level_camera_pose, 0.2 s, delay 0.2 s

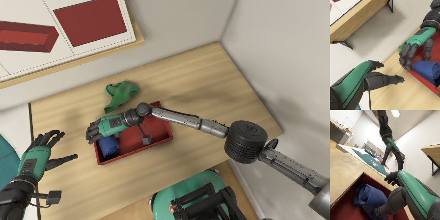R -247 618 129, -53 83 -19, -78 -56 -28, 84, tips 15 -3 124, 21 96 125, 4 96 126, -13 97 122, -28 97 106. L -362 554 65, -3 96 28, 12 28 -95, 72, tips 62 -30 120, 22 -113 121, 4 -121 122, -14 -122 117, -34 -114 95. Base. Camera 676, 0 93 38, 100 0 0
R438655282447583481422444472084t500500500i500500500m500500500r500500500l500500500 L409639266497596528512528405072t500500500i500500500m500500500r500500500l500500500 B500500500

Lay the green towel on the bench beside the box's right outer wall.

Rt501500501l500499500 L409639266497596528512528405096t454543503i499507503m500515503r502515504l506510507
